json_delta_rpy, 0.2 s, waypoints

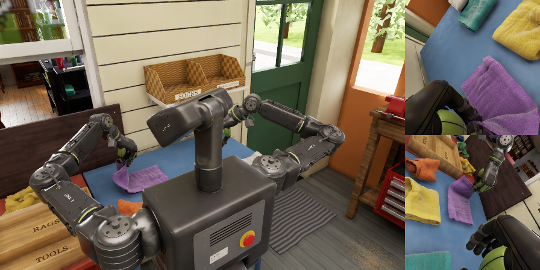R 385 -287 980, 21 3 -98, 52 84 14, 28, tips 15 25 124, 21 68 125, 4 68 125, -13 68 121, -27 71 109. L 570 41 907, 20 17 -96, 6 98 19, 0, tips 15 -39 125, 21 -54 127, 4 -55 125, -12 -47 121, -28 -49 109. Base. Camera -412 290 1536, 75 -48 -46, -55 -84 -2

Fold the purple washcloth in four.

{"right": {"position": {"x": 0.6, "y": -0.5, "z": 0.2}, "thumb": {"thumb_x": -0.2, "thumb_y": -0.2, "thumb_z": -0.4}, "index": {"index_x": 0.0, "index_y": -0.1, "index_z": 0.0}, "middle": {"middle_x": 0.0, "middle_y": -0.1, "middle_z": 0.0}, "ring": {"ring_x": 0.6, "ring_y": 0.1, "ring_z": -0.2}, "little": {"little_x": -0.4, "little_y": -0.9, "little_z": 0.6}}, "left": {"position": {"x": 3.3, "y": -49.9, "z": -10.0}, "rotation": {"roll": 7.1, "pitch": -4.8, "yaw": -0.2}, "thumb": {"thumb_x": 4.7, "thumb_y": -34.0, "thumb_z": -16.7}, "index": {"index_x": -1.7, "index_y": 20.9, "index_z": -9.1}, "middle": {"middle_x": 0.2, "middle_y": 7.9, "middle_z": -3.6}, "ring": {"ring_x": -0.7, "ring_y": 0.8, "ring_z": 0.5}, "little": {"little_x": 0.0, "little_y": -0.2, "little_z": 0.0}}, "base": {"forward": -0.3, "left": -0.3, "turn_left": 0.0}}
